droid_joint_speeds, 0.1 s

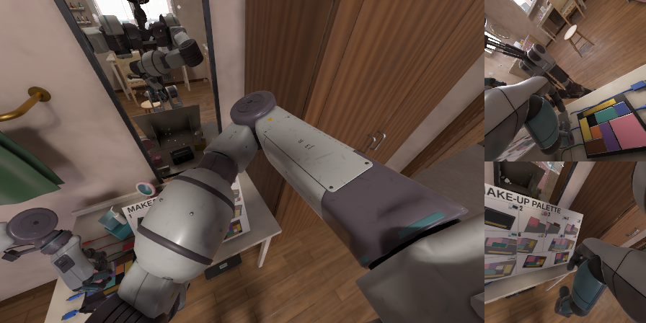R joints 99 -5 -113 136 -111 115 -1, 282 92 217, 1 0 -100, 82 -57 1, 24, tips 24 27 133, 25 89 135, 9 54 92. L joints 87 83 -104 115 113 -70 -139, 379 390 119, 20 -24 -95, 89 46 7, 12, tips 25 -35 133, 27 -79 135, 9 -56 79. Torso joints 538. Base. Camera 147 -18 759, 70 -16 -70, -22 -97 0

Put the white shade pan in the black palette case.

[-0.02, 0.00, -0.02, -0.01, -0.01, -0.01, 0.00, 0.79, 0.000, 0.000, 0.000, 0.000, 0.000, 0.000, 0.000, 0.000, 0.000, -0.22, -0.21, -0.17, -0.26, -0.12, 0.15, -0.46, 1.00, 0.000, 0.000, 0.000, 0.000, 0.000, 0.000, 0.000, 0.000, 0.000, 0.006, 0.000, 0.000, 0.00]
